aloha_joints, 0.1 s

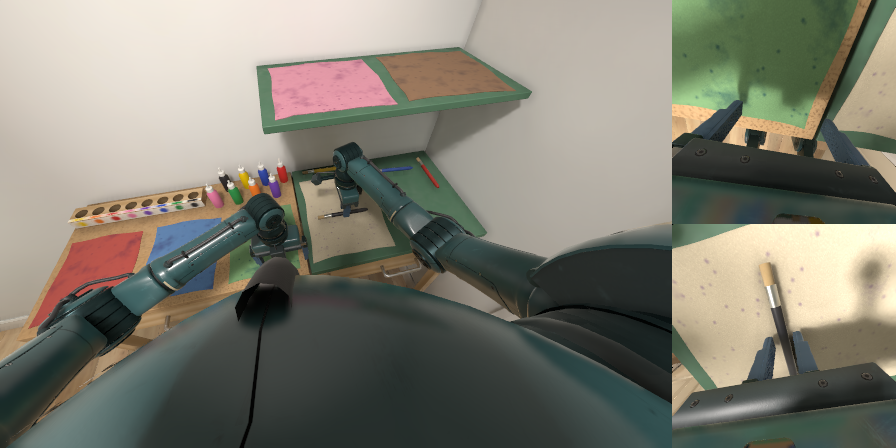R joints 41 6 -30 59 23 -94 112, 550 -150 827, 1 0 -100, 100 -1 1, 26. L joints 42 20 -67 92 46 -93 61, 412 60 830, 0 0 -100, 0 -100 0, 110. Torso joints 476. Base. Head -13 54. Camera 100 -16 1394, 57 -13 -81, -22 -97 0
[0.738, 0.347, -1.172, 1.604, 0.802, -1.623, 1.073, 1.00, 0.719, 0.110, -0.519, 1.037, 0.407, -1.641, 1.955, 0.24, 0.476, 0.000, 0.000, 0.000, -0.226, 0.945]

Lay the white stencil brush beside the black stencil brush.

[0.738, 0.347, -1.172, 1.604, 0.802, -1.623, 1.073, 1.00, 0.728, 0.123, -0.512, 1.085, 0.418, -1.693, 1.945, 0.27, 0.476, 0.000, 0.000, 0.000, -0.226, 0.945]
